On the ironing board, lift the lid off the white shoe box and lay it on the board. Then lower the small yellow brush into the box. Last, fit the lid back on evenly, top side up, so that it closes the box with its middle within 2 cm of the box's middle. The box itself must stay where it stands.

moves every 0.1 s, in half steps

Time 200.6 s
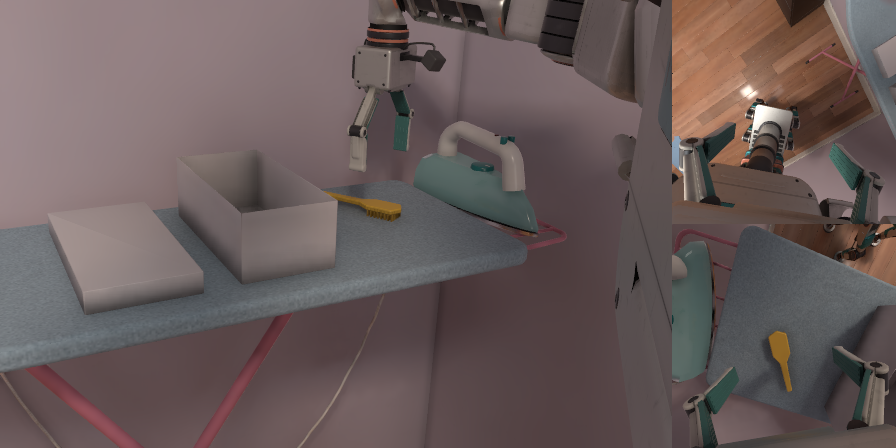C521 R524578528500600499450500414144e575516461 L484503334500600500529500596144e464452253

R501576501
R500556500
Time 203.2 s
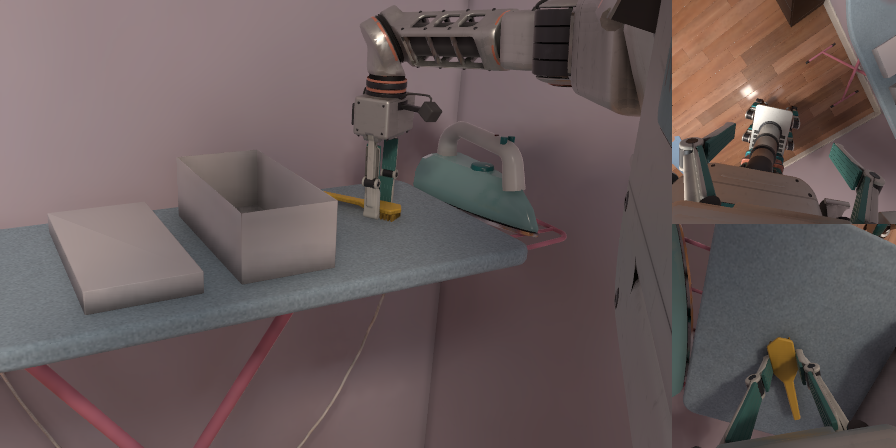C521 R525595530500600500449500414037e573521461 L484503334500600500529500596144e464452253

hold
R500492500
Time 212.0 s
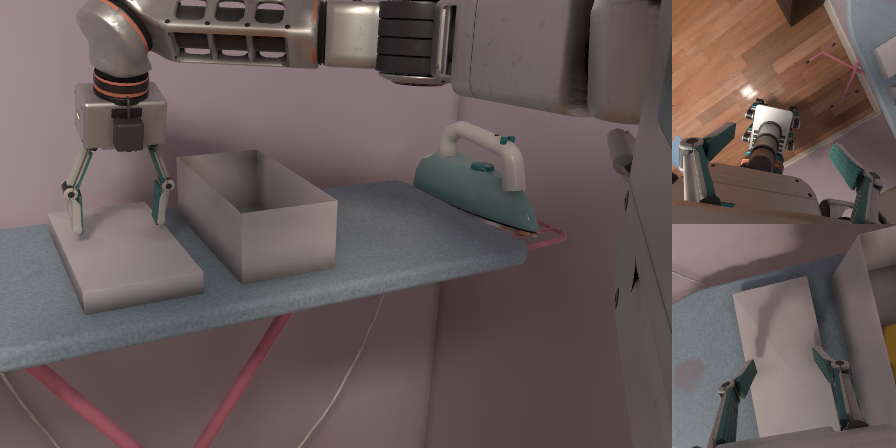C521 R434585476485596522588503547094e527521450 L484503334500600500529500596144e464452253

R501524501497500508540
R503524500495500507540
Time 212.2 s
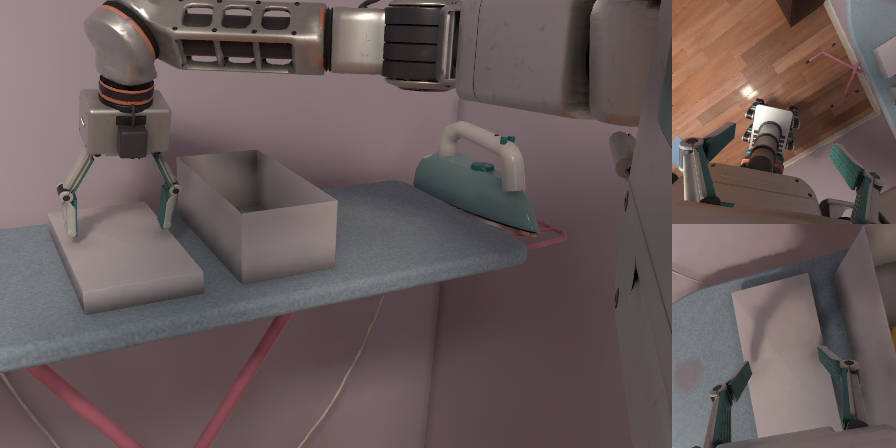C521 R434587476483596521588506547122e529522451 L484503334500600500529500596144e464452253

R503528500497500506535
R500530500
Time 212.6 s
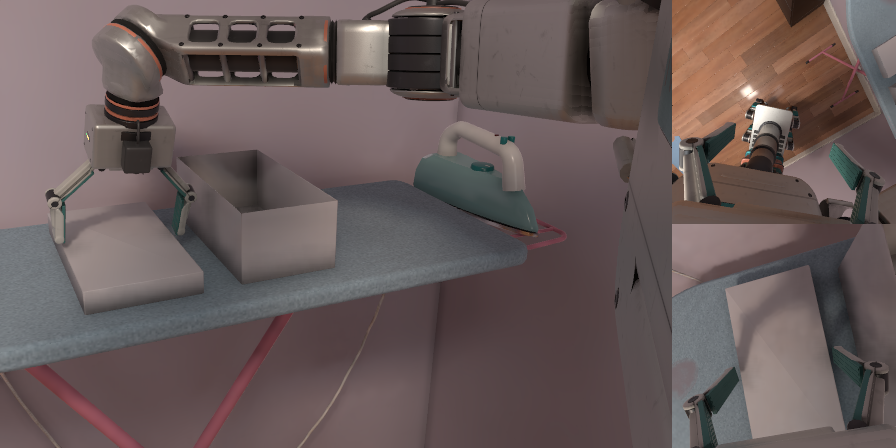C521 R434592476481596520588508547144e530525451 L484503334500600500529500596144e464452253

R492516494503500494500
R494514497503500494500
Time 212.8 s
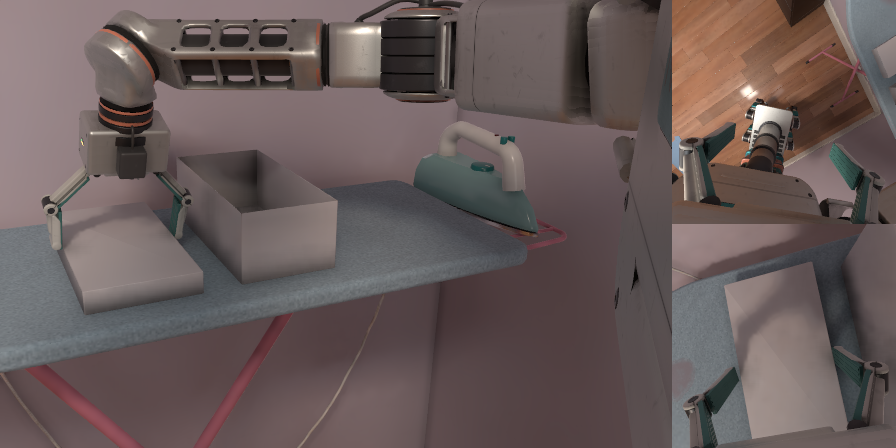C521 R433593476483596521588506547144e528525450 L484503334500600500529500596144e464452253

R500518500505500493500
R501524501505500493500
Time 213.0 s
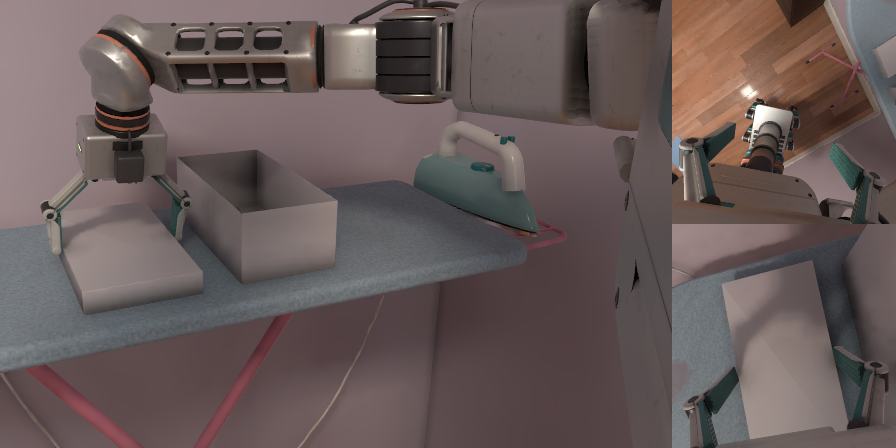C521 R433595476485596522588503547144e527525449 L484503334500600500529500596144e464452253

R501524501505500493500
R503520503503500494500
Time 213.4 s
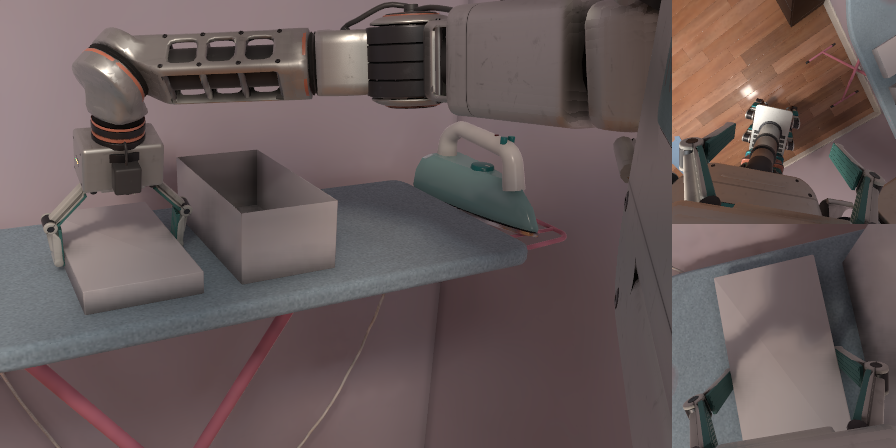C521 R433598476488596523588500547144e524526448 L484503334500600500529500596144e464452253

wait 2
R500500500500500500494
hold
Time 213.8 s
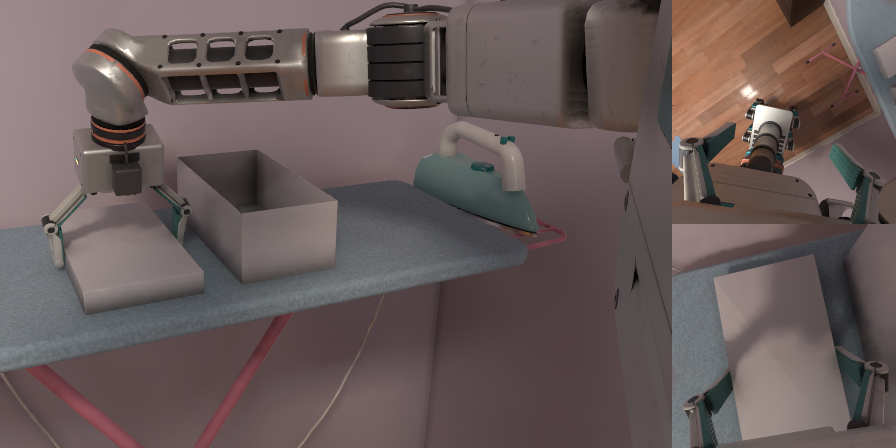C521 R433598476488596524588500547144e524526448 L484503334500600500529500596144e464452253

hold
hold
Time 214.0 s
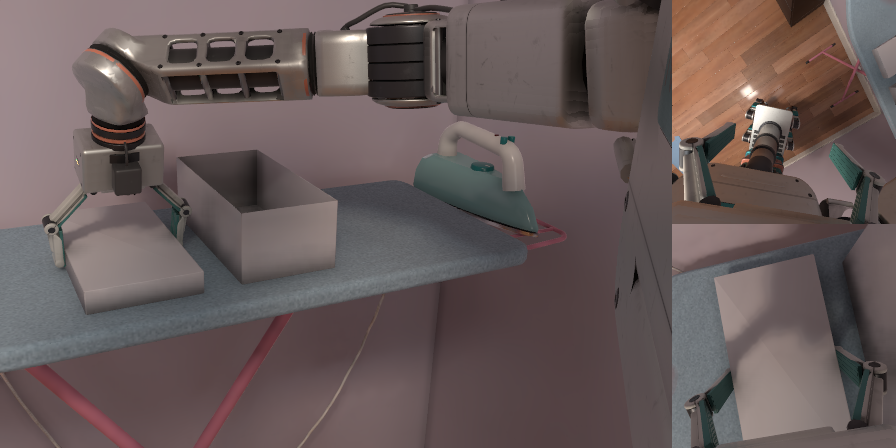C521 R433598476488596523588500547142e524526448 L484503334500600500529500596144e464452253

R500498500500500500504
R500486500
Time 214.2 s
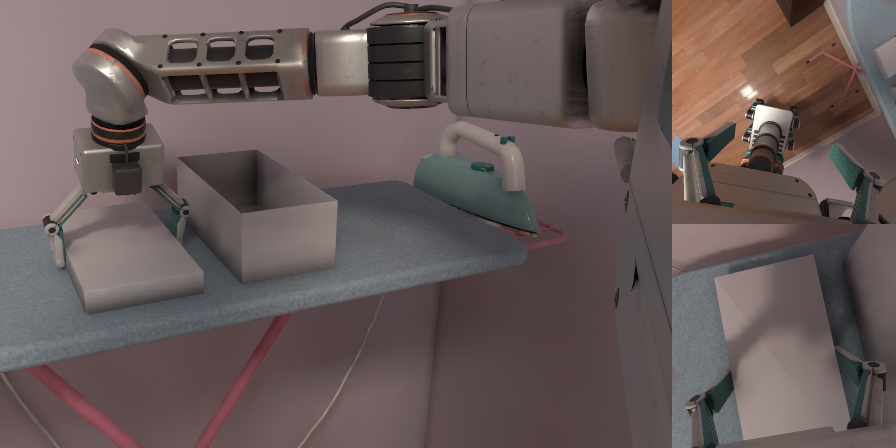C521 R433598476488596524588500547142e524526448 L484503334500600500529500596144e464452253

R500466500
R500430500
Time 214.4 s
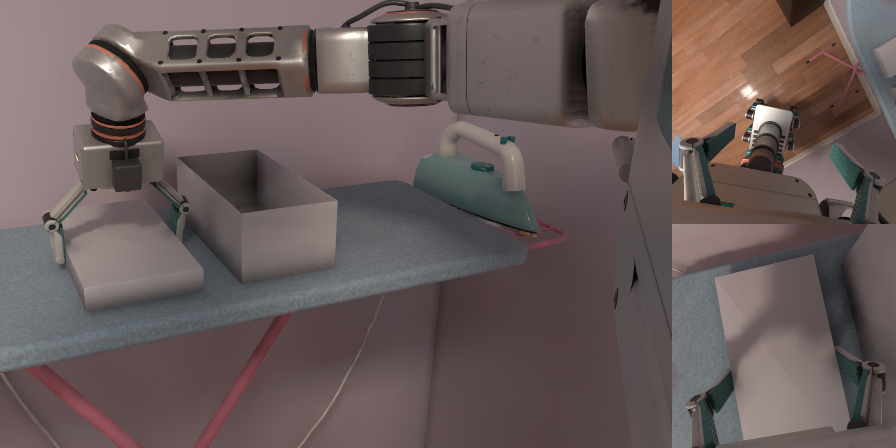C521 R433596476488596524588500547141e525525448 L484503334500600500529500596144e464452253

R501400499
R503380500
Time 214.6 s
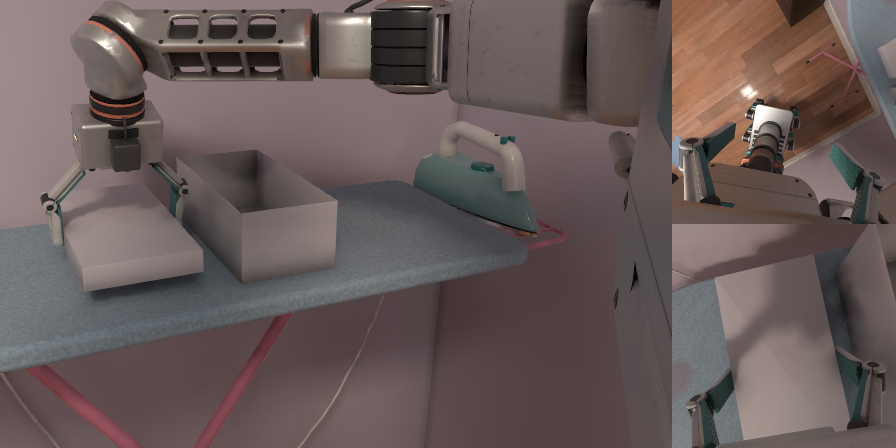C521 R434588476487596524588500547141e525521449 L484503334500600500529500596144e464452253

R510378505
R540404520
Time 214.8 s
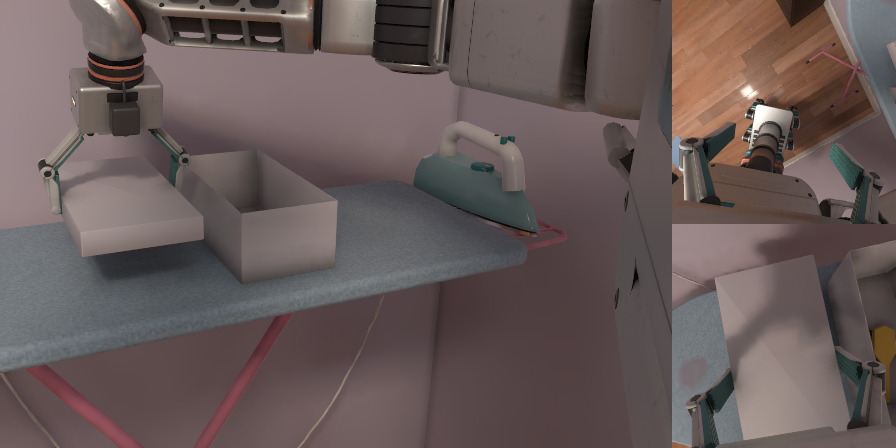C521 R434577476487596524588500547141e526516450 L484503334500600500529500596144e464452253

R573436539
R599470555
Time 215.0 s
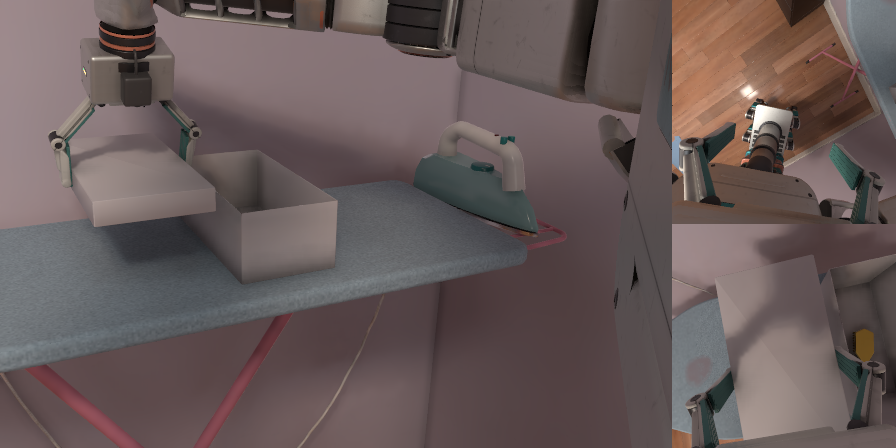C521 R439570479488596524588500547141e531512453 L484503334500600500529500596144e464452254

R608490559
R597502552
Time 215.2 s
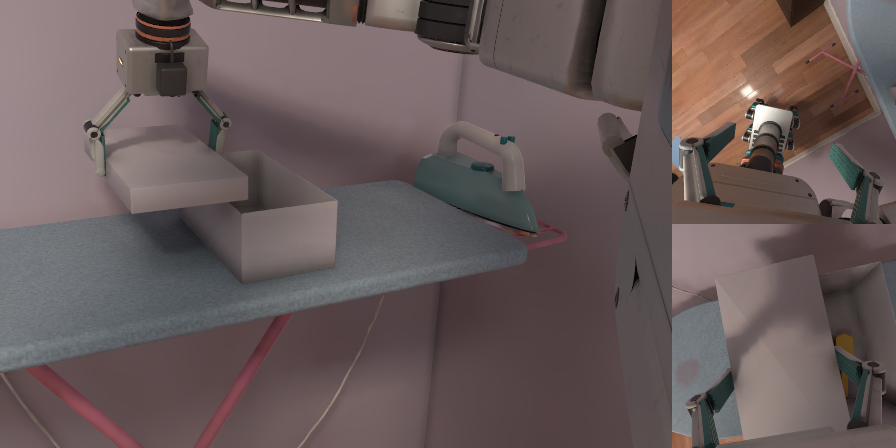C521 R449568484487596524588500547141e540512456 L484503334500600500529500596144e463452253

R579506542
R555506528
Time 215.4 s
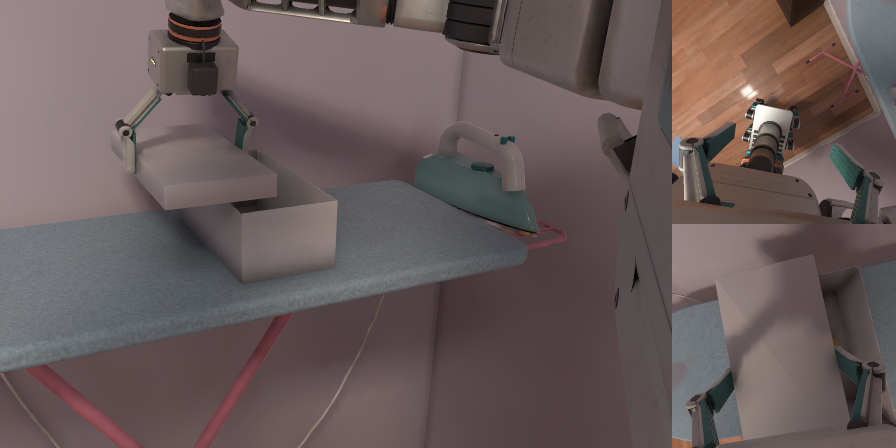C521 R456569488487596524588500547141e548512459 L484503334500600500529500596144e463452253

R533504518
R517502509
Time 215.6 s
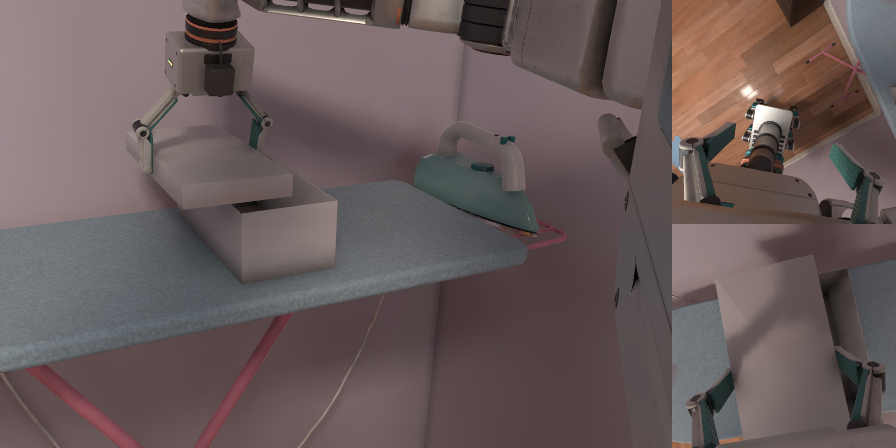C521 R460569490487596523588500547141e551512459 L484503334500600500529500596144e464452253

hold
hold
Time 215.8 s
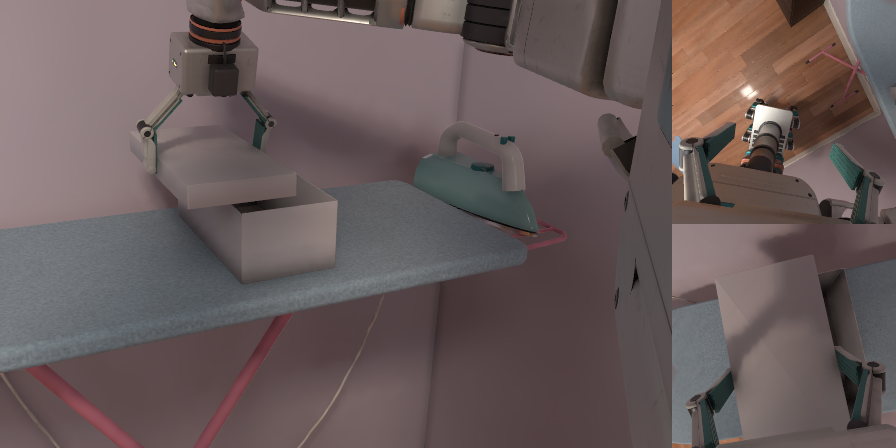C521 R461570491488596523588500547141e552512460 L484503334500600500529500596144e464452253

hold
R521498511503500497500
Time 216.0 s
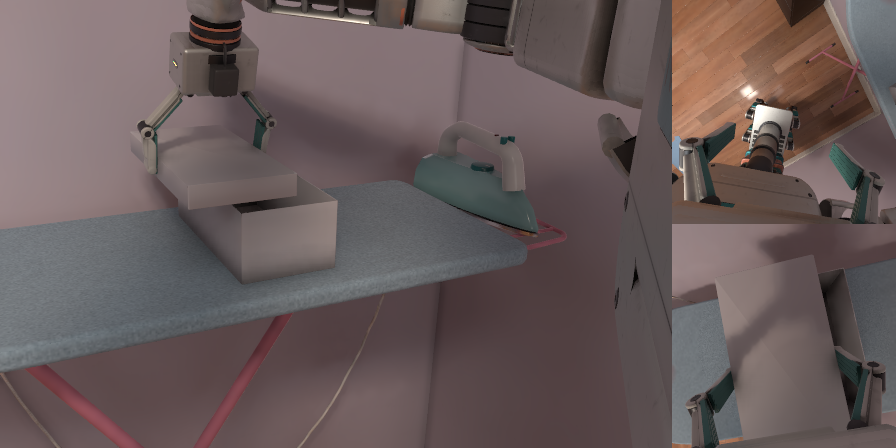C521 R461570491488596524588500547141e552512460 L484503334500600500529500596144e464452253

R542498519506500495500
R562498530510500493500
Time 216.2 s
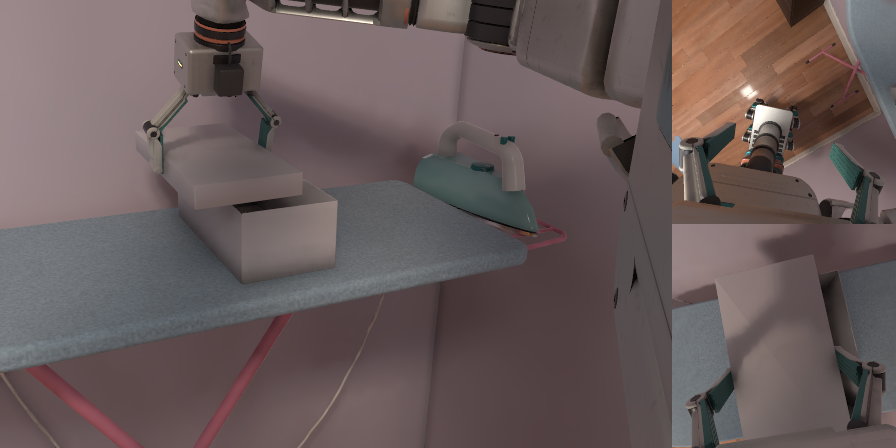C521 R464569492489596525588498547141e554512460 L484503334500600500529500596144e464452253

R567498531512500492500
R557498527510500493500
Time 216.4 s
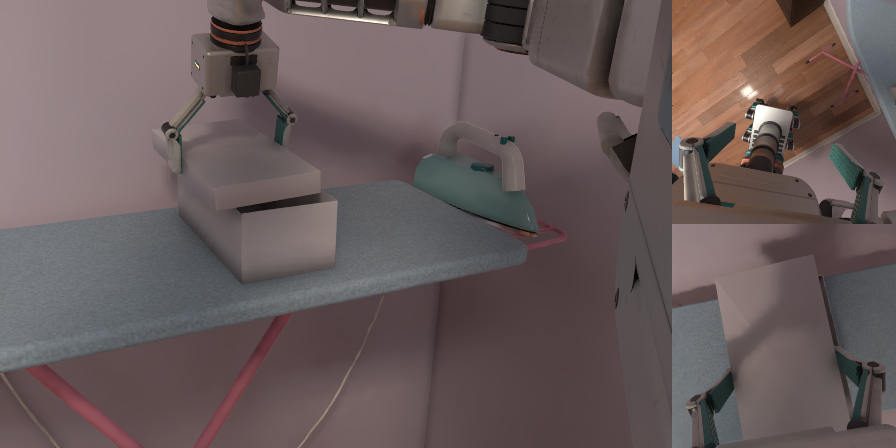C521 R470569495491595529588494547141e559512461 L484503334500600500529500596144e464452253

R537500517506500495500
R519508509
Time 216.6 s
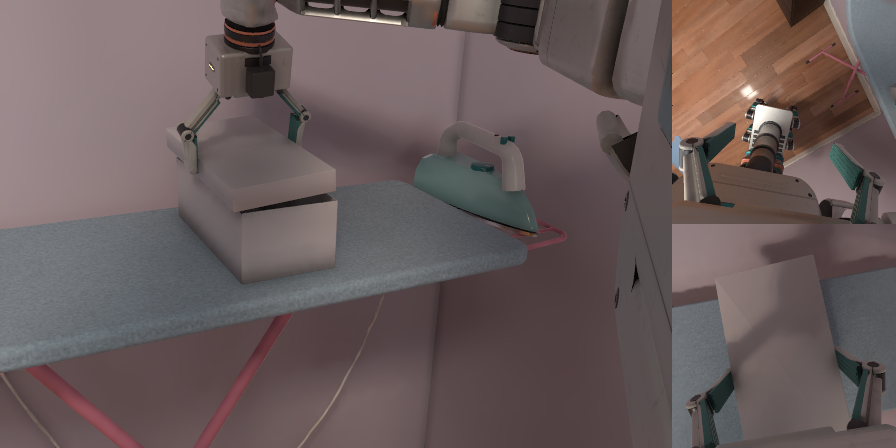C521 R474569497493595531588492547141e562512461 L484503334500600500529500596144e464452253

R507518505
R504518504
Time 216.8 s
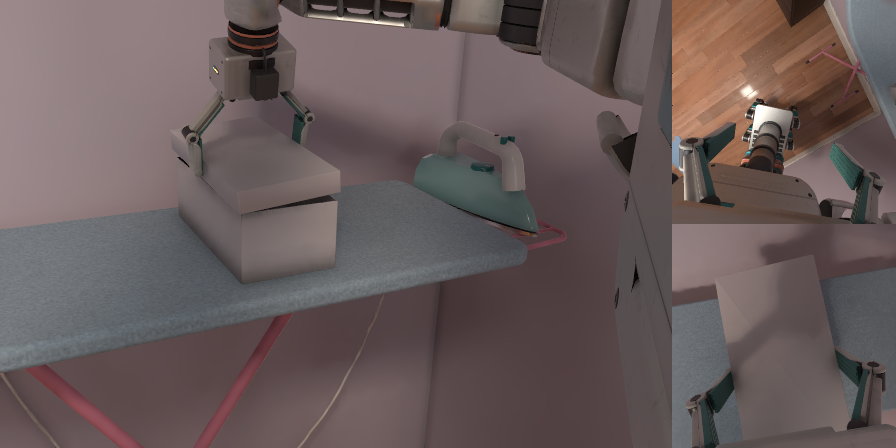C521 R475571497493595531588491547141e562512461 L484503334500600500529500596144e464452253

R503514506
R502508509
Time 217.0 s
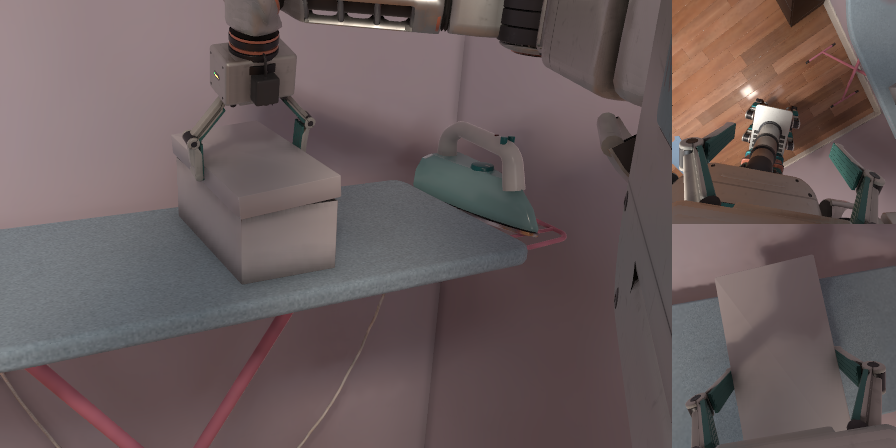C521 R475572498493595531588491547141e562513461 L484503334500600500529500596144e464452253

R504508510
R502516509497500503500
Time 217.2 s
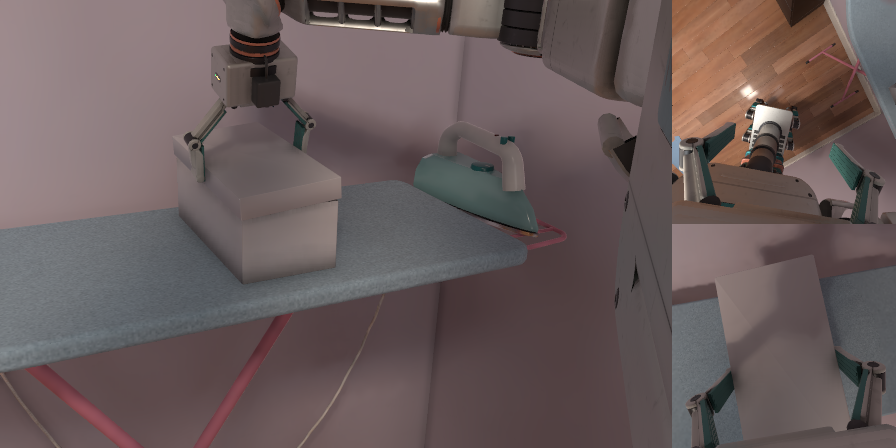C521 R475573499493595531588491546141e562513461 L484503334500600500529500596144e464452253

R503528506494500505500
R501540501488502508500
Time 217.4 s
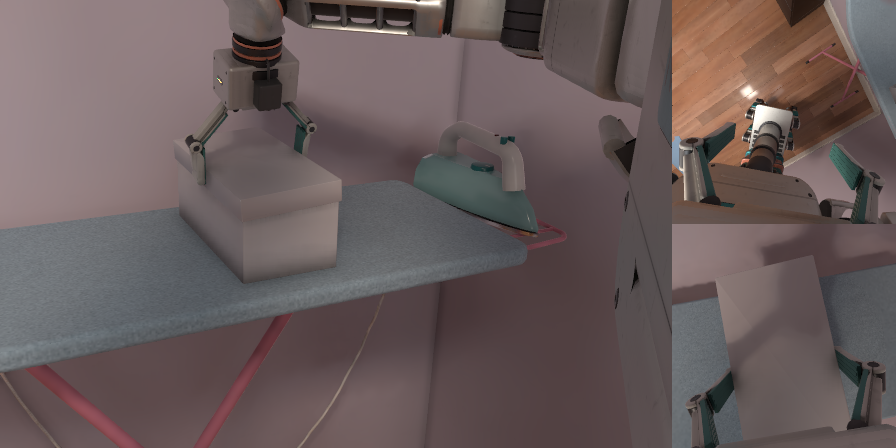C521 R476575499492595529588493547141e563514461 L484503334500600500529500596144e464452253

R501544499487502509500
R500532497
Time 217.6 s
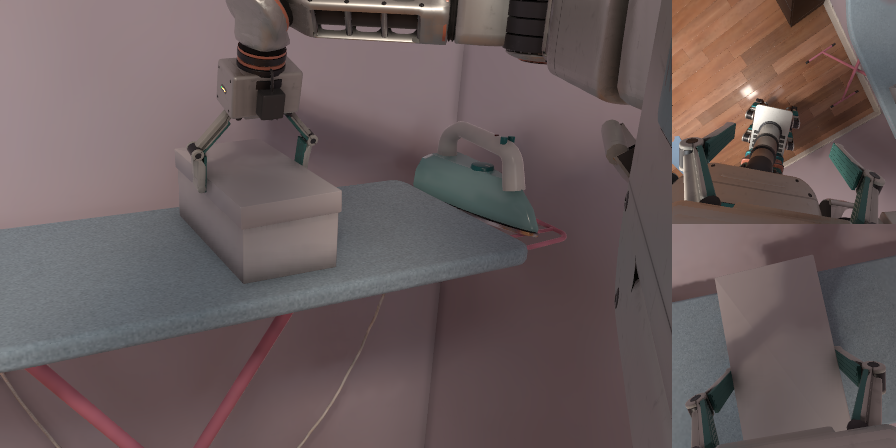C521 R476579499489596525589498546141e564515461 L484503334500600500529500596144e464452253

R500516497496500504500
hold
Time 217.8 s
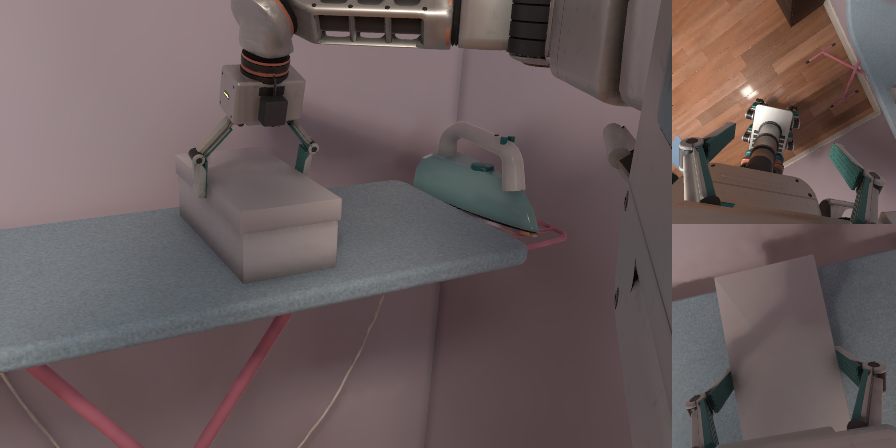C521 R476580499488596524589500546142e565516461 L484503334500600500529500596144e464452253

R499502499
hold
R500502500500500500510
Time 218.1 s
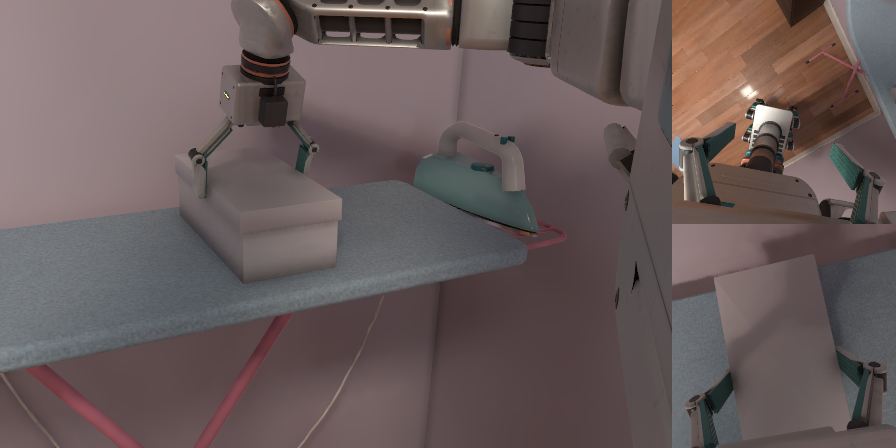C521 R476580499488596524589500546142e565516461 L484503334500600500529500596144e464452253

hold
R500500500
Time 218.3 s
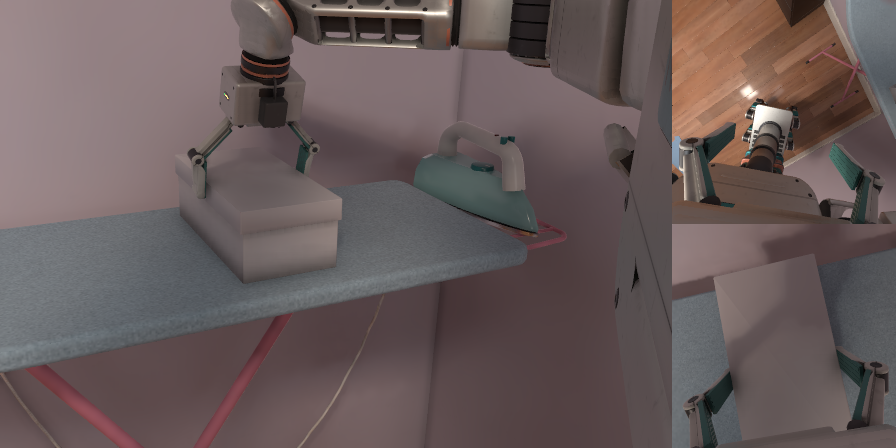C521 R476581499488596524589500546144e565516461 L484503334500600500529500596144e464452253

R500486500
R500466500
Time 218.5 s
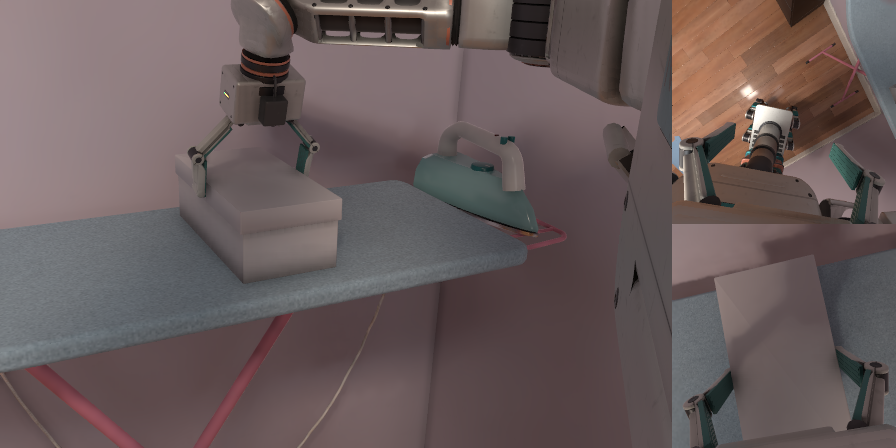C521 R476579499488596524589500546144e565515461 L484503334500600500529500596144e464452253

R499438501
R500416500
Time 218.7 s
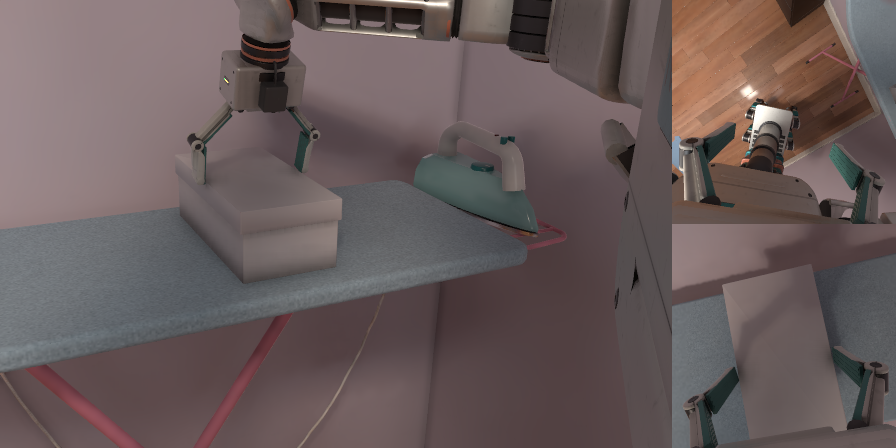C521 R476574499488596524589500546144e565514461 L484503334500600500529500596144e464452253

R500396500
R500390500
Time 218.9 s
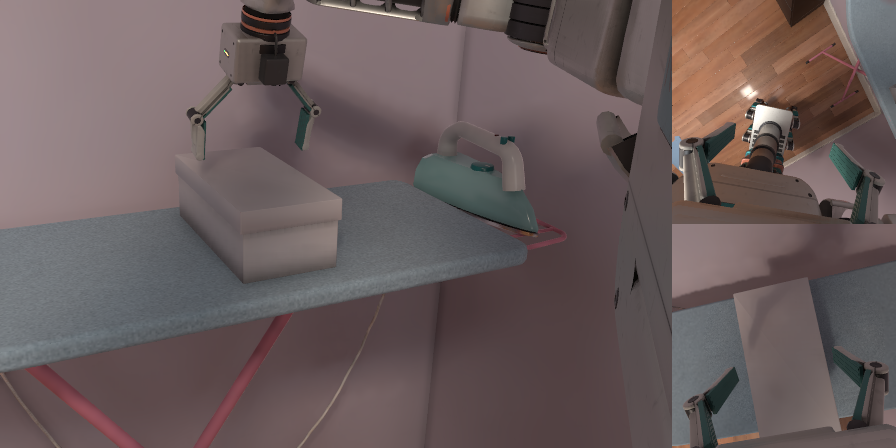C521 R476564499487596524589500546144e565512461 L484503334500600500529500596144e464452253

R499406499
R499434499
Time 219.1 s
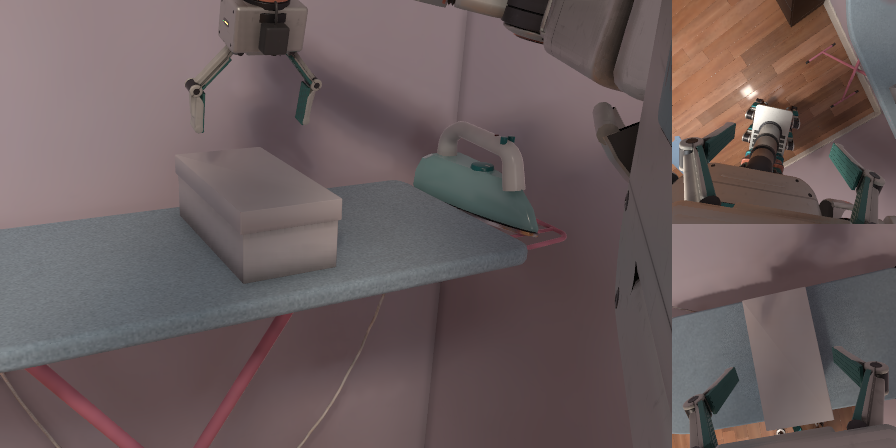C521 R476556499487596524589500546144e564509461 L484503334500600500529500596144e464452253

R500466500
hold
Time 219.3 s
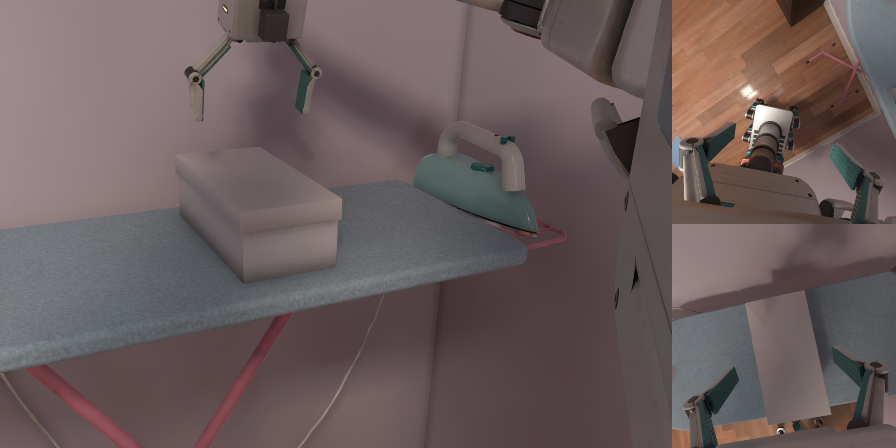C521 R476553499488596524589500546144e563508461 L484503334500600500529500596144e464452253

hold
hold
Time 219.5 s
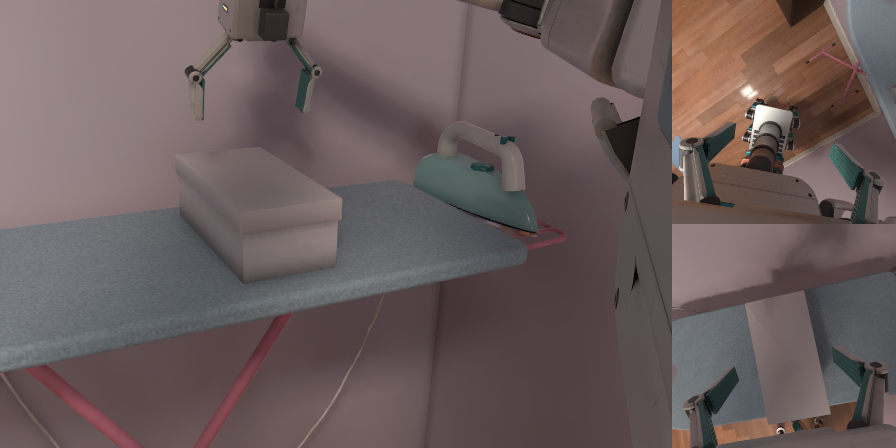C521 R476553499488596524589500546144e563508461 L484503334500600500529500596144e464452253

hold
hold
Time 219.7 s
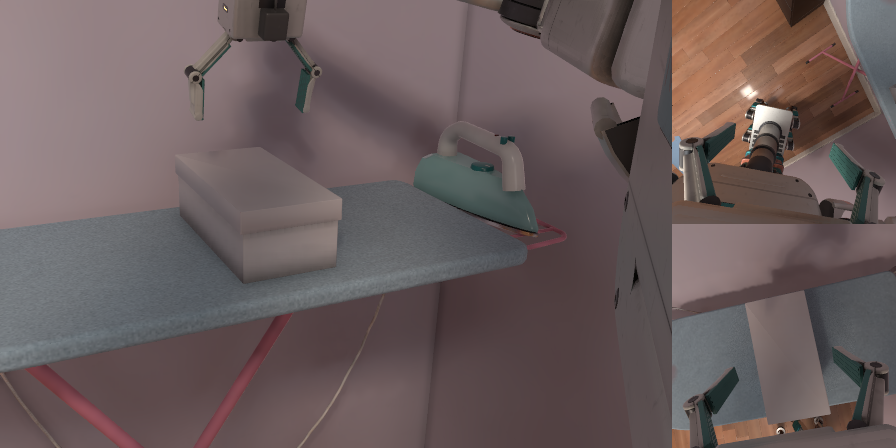C521 R476553499488596524589500546144e563508461 L484503334500600500529500596144e464452253

hold
hold
